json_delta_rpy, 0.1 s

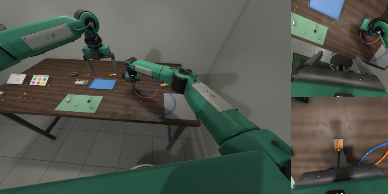R 752 10 840, 0 0 -100, -8 -100 0, 5. L 625 158 1091, 0 0 -100, 0 -100 0, 110. Camera 136 -9 1381, 67 -8 -74, -12 -99 0

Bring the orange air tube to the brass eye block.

{"right": {"grip": 0.33}}
